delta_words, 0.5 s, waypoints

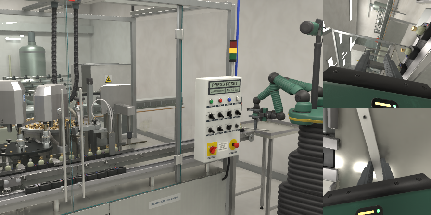R 883 712 3373, 0 100 0, 46 0 89, 23. L 755 516 3065, -78 0 62, 0 100 0, 40. Base. Camera 1693, 0 15 99, 100 0 0

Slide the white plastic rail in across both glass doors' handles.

R left 1 up 68 near 1 ccw 1 close 23 L right 0 tipaway 0
